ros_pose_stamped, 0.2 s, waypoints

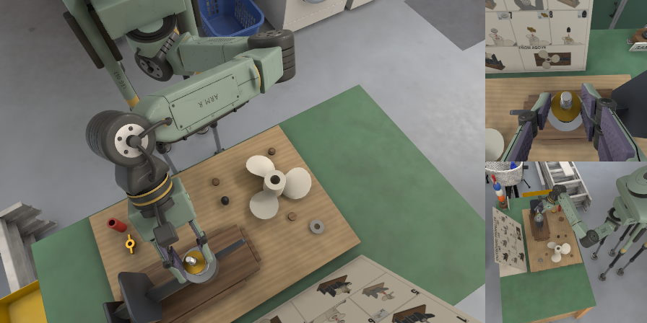R 772 -161 226, 60 -4 -80, -7 -100 0, 39. Base. Camera 863 -102 736, -37 20 -91, 51 86 -2
pose: {position: {x: 0.7721, y: -0.1612, z: 0.2258}, orientation: {x: 0.948, y: -0.036, z: 0.317, w: 0.011}}
gripper: {position: 0.0386}
base: {forward: 0.0000, left: 0.0000, turn_left: 0.000}

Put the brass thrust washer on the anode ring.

pose: {position: {x: 0.7721, y: -0.1612, z: 0.1928}, orientation: {x: 0.948, y: -0.036, z: 0.317, w: 0.012}}
gripper: {position: 0.0296}
base: {forward: 0.0000, left: 0.0001, turn_left: 0.000}
